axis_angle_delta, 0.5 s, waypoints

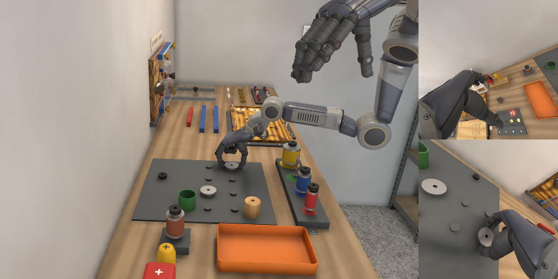R 476 -419 17, 0 0 -100, 88 -47 0, 44, tips 15 17 124, 23 76 125, 6 76 125, -10 40 66, -21 39 59. L 506 106 459, 0 0 -100, -100 0 0, 96, tips 15 12 123, 21 -106 124, 4 -106 125, -13 -107 122, -28 -104 102. Base. Camera 821 569 574, -24 -88 -41, -97 24 4

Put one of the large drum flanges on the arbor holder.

right position: 0.0 0.1 0.3; gripper: 2.6; thumb: 0.0 0.7 -0.1; index: 0.0 -0.5 -0.1; middle: 0.0 -0.5 -0.1; ring: 0.0 0.0 -0.4; little: 0.0 0.0 -0.3
left position: 0.0 0.0 0.0
base: 0.0 0.0 0.0
